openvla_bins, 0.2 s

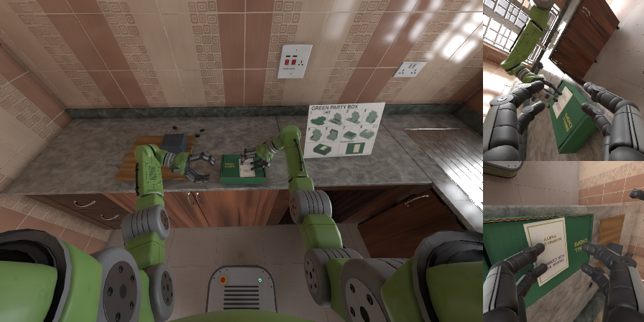R 32 10 817, -67 45 59, -74 -41 -52, 55, tips 19 -36 147, 18 36 146, -18 36 146, -18 -35 147. L -137 38 695, 95 25 19, -31 89 33, 60, tips 18 38 147, 18 -38 147, -18 -38 147, -18 38 147. Base. Head 0 52. Camera 1635, 0 -62 -79

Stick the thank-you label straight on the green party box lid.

128 117 136 128 128 128 129 128 127 128 128 128 128 128 128 128 128 128 128 128 128 128 128 128 128 121 128 128 128 128 128 128 128 128 128 128 128 128 128 128 128 128 128
